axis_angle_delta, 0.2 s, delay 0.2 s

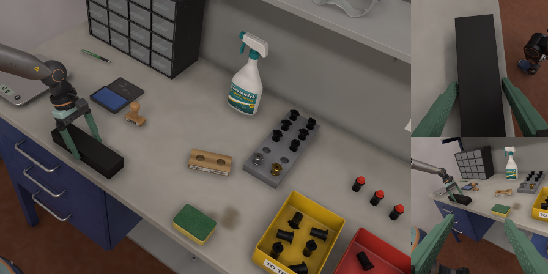R 406 -108 278, 4 96 -28, 94 -13 -31, 80. L 247 519 29, 28 -29 -92, -70 -71 1, 69. Camera 342 -280 917, 20 66 -72, 98 -18 11

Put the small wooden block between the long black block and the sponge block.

right position: 0.0 0.0 0.0
left position: -0.1 0.0 -0.1; rotation: 0.59 -0.59 0.55 0.1; gripper: 8.0
